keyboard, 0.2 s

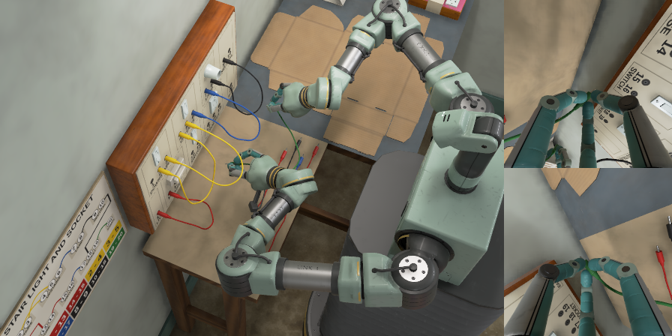R 65 1515 1065, -53 75 39, -2 45 -89, 7, tips 0 -13 147, 11 4 143, -10 3 143. L -45 1514 865, -66 53 53, -75 -43 -51, 8, tips 0 14 147, 10 -5 144, -9 -5 144. Base. Camera 1660, 0 87 49, 100 0 0

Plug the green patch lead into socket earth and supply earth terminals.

R> a9 r12 w1 k2 q7 j5 x7 L> d5 r11 w19 i4 e3 x8
